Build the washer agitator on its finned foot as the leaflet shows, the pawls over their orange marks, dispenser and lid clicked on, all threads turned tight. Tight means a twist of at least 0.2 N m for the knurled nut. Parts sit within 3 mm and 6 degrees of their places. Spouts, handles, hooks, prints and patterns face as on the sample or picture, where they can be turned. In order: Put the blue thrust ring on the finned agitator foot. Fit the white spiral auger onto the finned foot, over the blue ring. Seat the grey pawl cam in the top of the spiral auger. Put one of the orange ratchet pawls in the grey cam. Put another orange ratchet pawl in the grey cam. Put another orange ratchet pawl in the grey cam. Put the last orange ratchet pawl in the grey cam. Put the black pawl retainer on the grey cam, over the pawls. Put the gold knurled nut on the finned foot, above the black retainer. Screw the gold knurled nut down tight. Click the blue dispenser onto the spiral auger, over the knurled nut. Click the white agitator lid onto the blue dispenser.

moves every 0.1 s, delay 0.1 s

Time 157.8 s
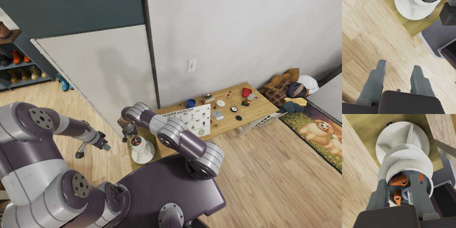C555 R428701345501600500600499509034e466589321 L401663310500600500589500455041e421545280

R530483492500498500500
R541491489500498500504
R548498488500498499500
R552504488500497499500
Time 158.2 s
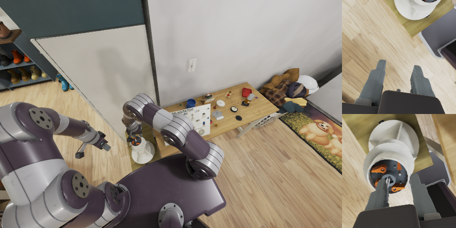C555 R442695342500600501599500511038e472577321 L401663311500600500589500455041e421545280

R552507489500497500500
R552508490500497499500
R552509491500497499500
R553510493500497499500
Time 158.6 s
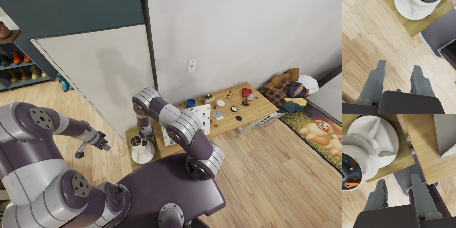C555 R464698337500600501599500516038e479574325 L401663311500600500589500455041e420545280

R553509494500497500500
R552509495500498500500
R552509496500498499500
R552509497500497499500
